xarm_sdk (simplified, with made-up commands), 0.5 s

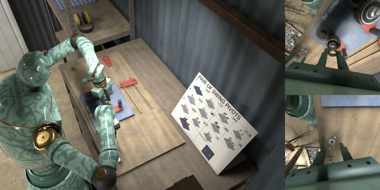R 362 -244 81, 0 -1 -100, 97 26 0, 44. L 422 -56 143, 9 -14 -99, 83 56 -1, 28. Base. Camera 207 -960 1233, 28 59 -75, 90 -44 -1
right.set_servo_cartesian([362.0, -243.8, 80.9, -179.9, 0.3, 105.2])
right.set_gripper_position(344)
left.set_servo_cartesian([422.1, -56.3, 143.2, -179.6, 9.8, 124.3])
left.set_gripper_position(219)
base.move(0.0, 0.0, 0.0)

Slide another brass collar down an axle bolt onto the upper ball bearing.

right.set_servo_cartesian([359.9, -242.1, 69.6, -179.9, 0.0, 105.2])
left.set_servo_cartesian([421.1, -56.6, 141.6, -179.7, 12.0, 124.3])
left.set_gripper_position(1)
base.move(-0.1, 0.0, 0.0)
